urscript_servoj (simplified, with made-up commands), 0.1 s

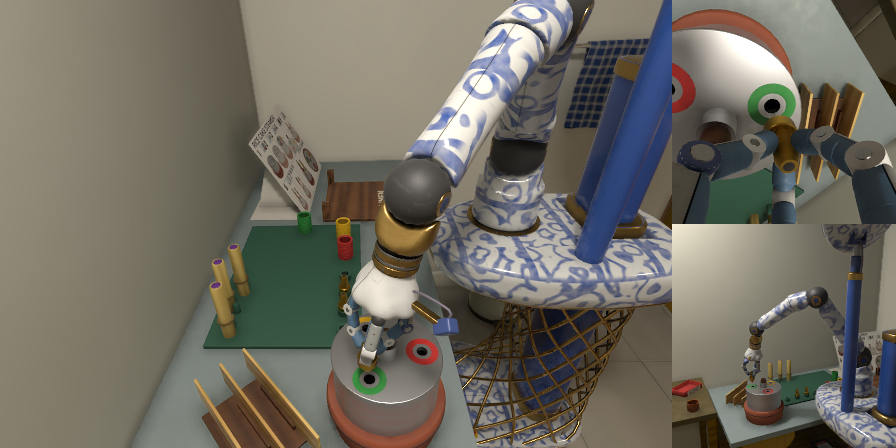R joints -72 31 -21 96 4 45 35, 386 410 242, 22 5 -97, 93 28 22, 13, tips 0 -14 146, 13 7 146, -13 7 146. Torso joints 570. Camera 396 782 692, 6 -84 -54, -100 -4 -5
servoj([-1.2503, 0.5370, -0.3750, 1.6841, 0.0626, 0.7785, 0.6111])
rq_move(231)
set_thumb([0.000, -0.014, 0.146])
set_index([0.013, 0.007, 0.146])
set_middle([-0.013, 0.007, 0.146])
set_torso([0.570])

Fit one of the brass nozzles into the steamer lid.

servoj([-1.2495, 0.5441, -0.3718, 1.6910, 0.0652, 0.7642, 0.6114])
rq_move(255)
set_thumb([0.000, -0.002, 0.140])
set_index([-0.003, -0.002, 0.137])
set_middle([0.003, -0.002, 0.137])
